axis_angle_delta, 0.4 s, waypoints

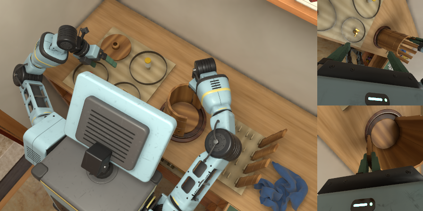R 569 -76 1131, 5 -1 -100, -97 24 -6, 10. L 393 310 1217, 25 -42 -87, 26 -84 48, 110. Base. Camera 22 -234 2292, 30 21 -93, 57 -82 0

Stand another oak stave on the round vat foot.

right position: 0.0 0.2 -0.1; rotation: 0.49 -0.36 0.80 0.5; gripper: 0.0
left position: 0.0 -0.1 0.0; rotation: -0.77 -0.54 -0.34 0.1
base: 0.0 0.0 0.0
